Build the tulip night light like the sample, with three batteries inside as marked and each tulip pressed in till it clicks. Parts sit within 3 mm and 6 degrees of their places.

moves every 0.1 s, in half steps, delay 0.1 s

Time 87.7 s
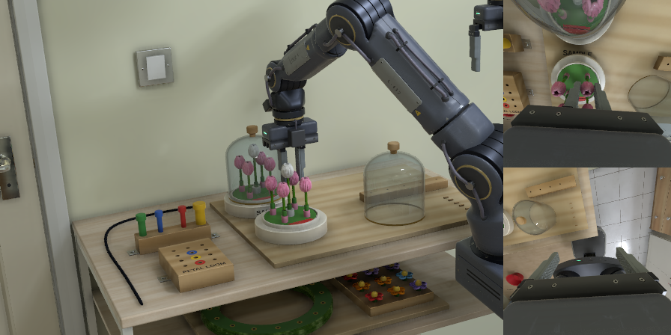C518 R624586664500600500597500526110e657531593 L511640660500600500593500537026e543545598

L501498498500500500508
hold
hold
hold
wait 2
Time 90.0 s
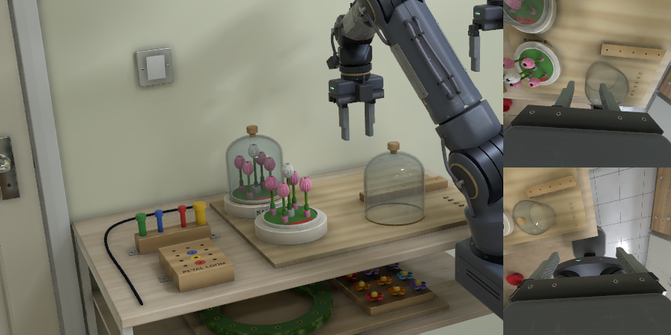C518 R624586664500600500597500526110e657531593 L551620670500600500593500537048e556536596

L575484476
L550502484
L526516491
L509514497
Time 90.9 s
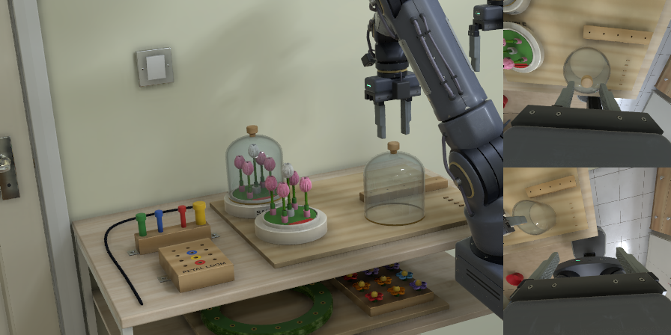C518 R624586664500600500597500526110e657531593 L567619666500600500593500537048e560533593

L501534498
L501538498
L501532498502500501500
L501518498
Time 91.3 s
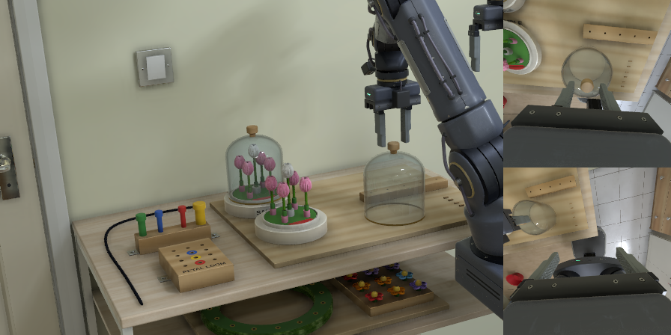C518 R624586664500600500597500526110e657531593 L567625666500600500593500537048e559534595

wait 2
L502498497500500500460
L502498497500500500460
L501498498500500500460
hold
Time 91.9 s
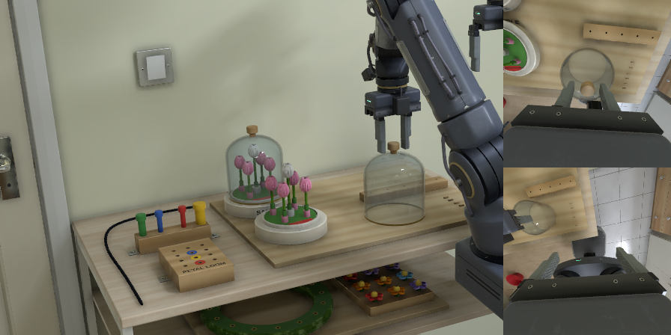C518 R624586664500600500597500526110e657531593 L567627665500600500593500537048e559534595

L503498499500500500460
L504498498500500500472
hold
hold
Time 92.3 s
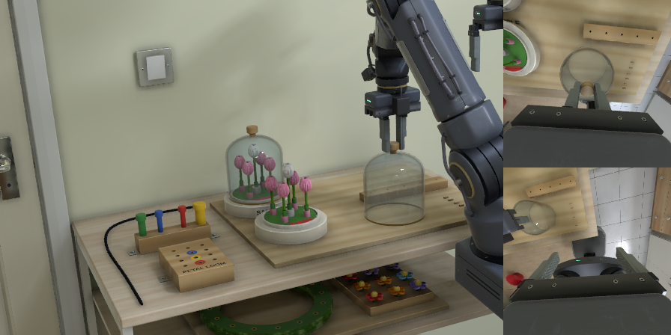C518 R624586664500600500597500526110e657531593 L567627665500600500593500537025e559534595

hold
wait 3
L501472498
L499444497
L492416497
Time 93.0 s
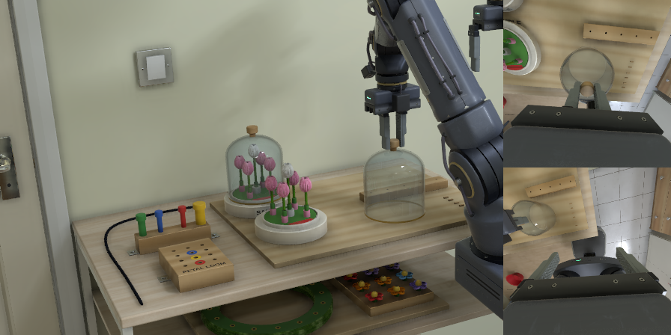C518 R624586664500600500597500526110e657531593 L567624665500600500593500537025e559534595

L482400495
L465394491
L450402485
L430416481
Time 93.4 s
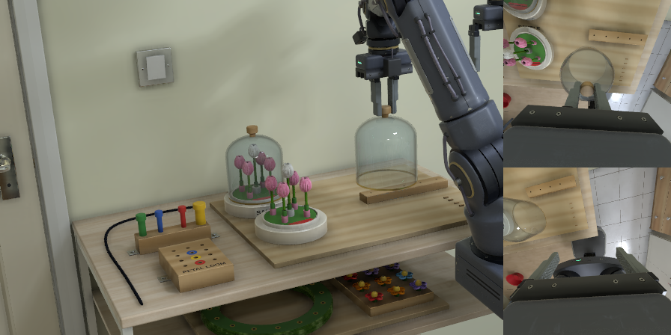C518 R624586664500600500597500526110e657531593 L561604664500600500593500537025e561532588

L417428477
L406442474
L403452475502500501500
L402454474
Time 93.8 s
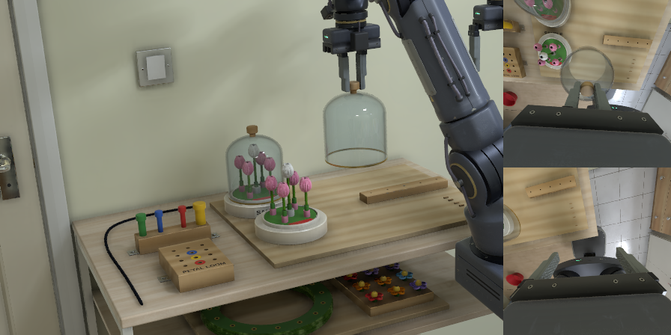C518 R624586664500600500597500526110e657531593 L543590659500600500593500537025e560531583

L402454474
L402456474
L402460474
L414484477e473518515
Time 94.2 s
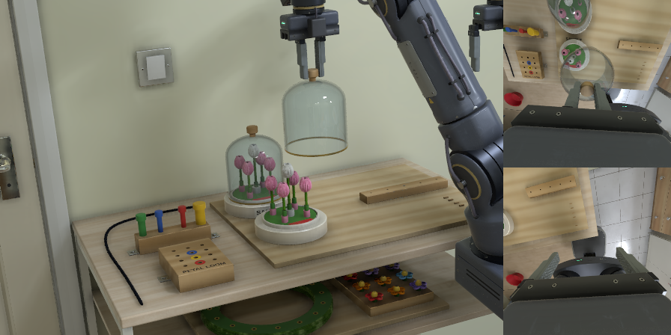C518 R624586664500600500597500526110e657531593 L521581654500600501593499537025e558533584

L430510481
L460528487
L486530493
L502520497
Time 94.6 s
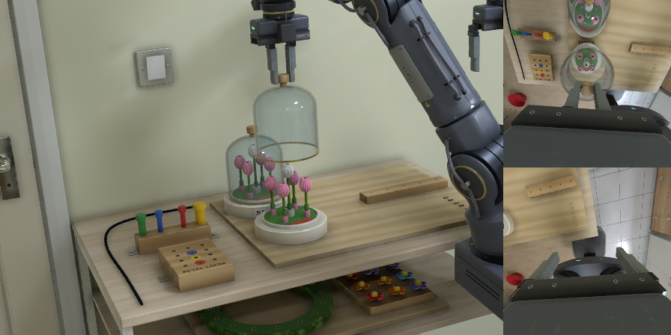C518 R624586664500600500597500526110e657531593 L508584651500600500593500537025e553535587

hold
hold
hold
L503496499
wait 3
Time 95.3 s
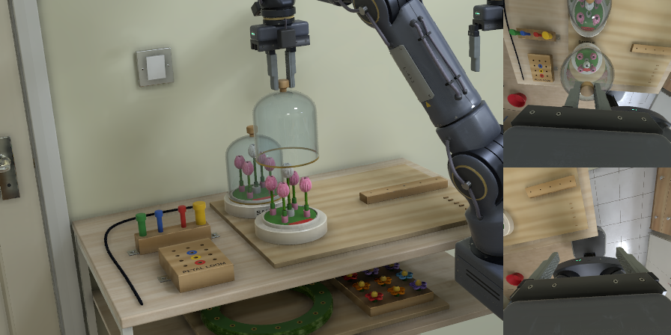C518 R624586664500600500597500526110e657531593 L509586651500600500593500537025e553535586

hold
hold
L504496498
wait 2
L504514498
L504534498
L503556495
L505566493501500503500
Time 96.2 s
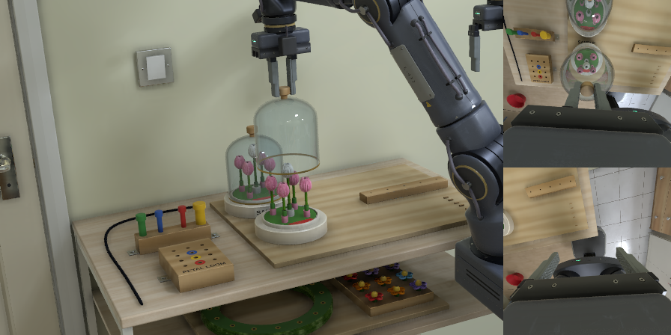C518 R624586664500600500597500526110e657531593 L509591651500600501593500537025e553535586

L507570490502500504500
L509568487505500503500
L509566487506500502500
L508562488506500502500
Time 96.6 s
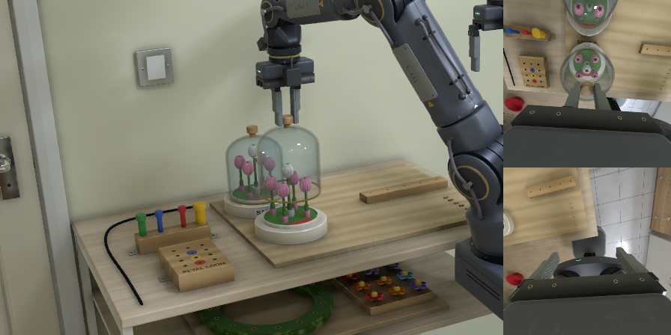C518 R624586664500600500597500526110e657531593 L510607649498600503593501537025e554535583

L506546492503500502500
L506534492503500502500
L505518493503500502500
L505510493503500502500
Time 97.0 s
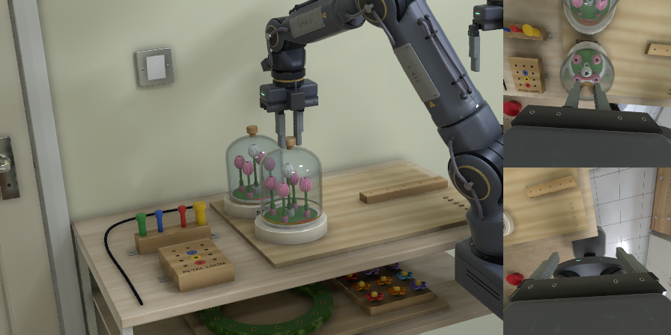C518 R624586664500600500597500526110e657531593 L510617648496600506593501537025e554534582

L504504498508500503500
L502500501511500505500
L501500503505500503500
L498502506498500499500
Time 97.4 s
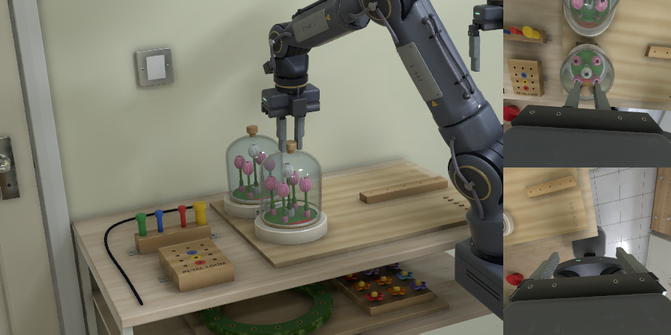C518 R624586664500600500597500526110e657531593 L510618648494599511593502537025e555533579

L496504512491500496500
L494504515487500494500
L495506514487500494500
L496506509489500495500
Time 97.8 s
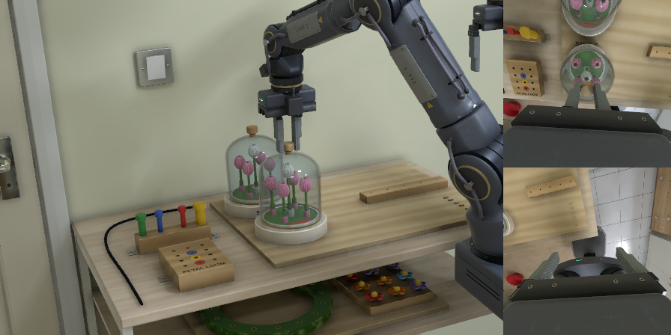C518 R624586664500600500597500526110e657531593 L509620650498600504593501537025e552536584

L499502504492500497500
hold
hold
hold
L501500498
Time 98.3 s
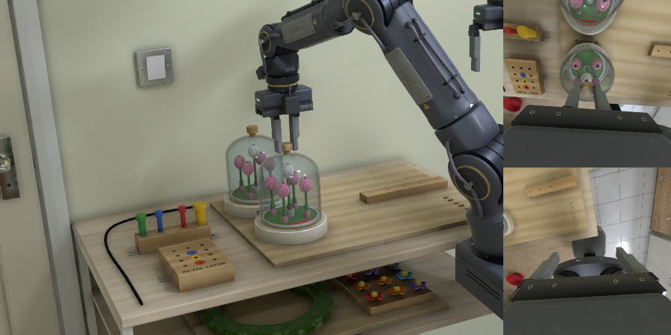C518 R624586664500600500597500526110e657531593 L509620651500600500593501537025e550538589

L501498498500500500519
hold
L504498498
hold
